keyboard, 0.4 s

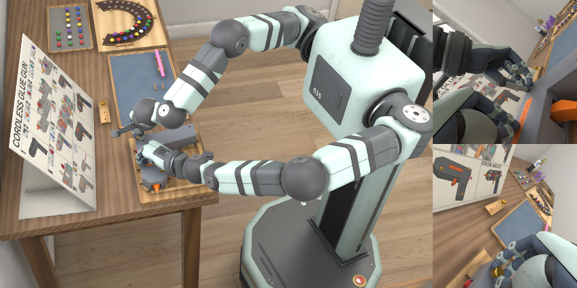R -168 1031 983, 0 100 0, -30 0 95, 0, tips 7 32 103, 20 47 104, 2 43 103, -8 35 47. L -136 1034 901, -42 86 30, 69 51 -51, 0, tips 11 -41 102, 18 -41 105, 3 -42 105, -11 -42 102. Base. Camera 1096, 3 73 68, 100 -4 0

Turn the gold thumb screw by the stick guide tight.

R> r1 s2 e13 x1 thumb 2 0 1 index 0 -1 -1 middle 0 3 2
